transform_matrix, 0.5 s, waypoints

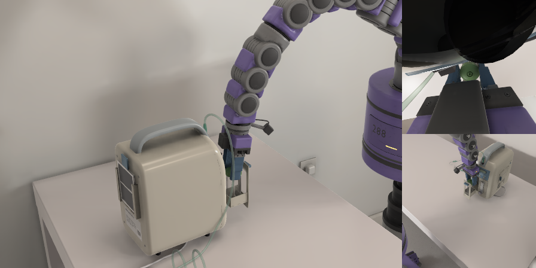R 630 -130 916, 14 -4 -99, -19 -98 1, 44. Base. Camera 1419 1035 1708, -46 -77 -43, -85 53 -3
matrix: 0.972 -0.187 0.143 0.630 -0.184 -0.982 -0.035 -0.130 0.147 0.008 -0.989 0.916; gripper: 0.044
base: 0.000 0.000 0.000

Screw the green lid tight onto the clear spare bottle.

matrix: 0.847 -0.517 0.127 0.629 -0.511 -0.856 -0.075 -0.131 0.147 -0.001 -0.989 0.910; gripper: 0.034
base: 0.000 -0.001 0.000
